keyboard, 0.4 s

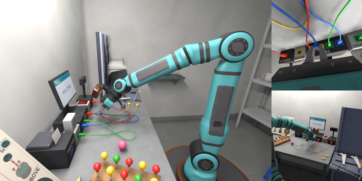R -212 416 750, -64 76 1, 0 1 -100, 16. Camera 1249, 1 34 94, 100 -3 0

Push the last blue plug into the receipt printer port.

> d8 r1 s92 q2 x16
